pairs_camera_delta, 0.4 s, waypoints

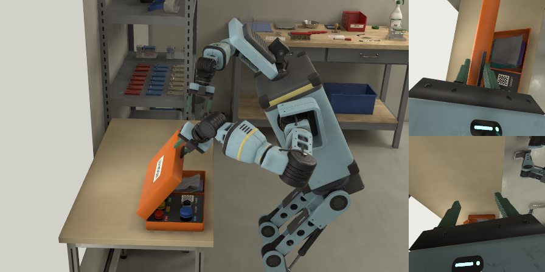R -30 -112 2385, -19 98 11, 98 18 7, 78. L -82 44 1895, -53 39 75, 77 58 25, 30. Base. Camera 1052, 3 -91 -41

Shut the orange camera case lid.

R: position x=+0 y=+0 z=+0 | L: position x=+14 y=+7 z=+3 rotation rx=+1.5 ry=-1.6 rz=+7.0 grip=+20 | base forward=+0 left=+0 turn_left=+0.0
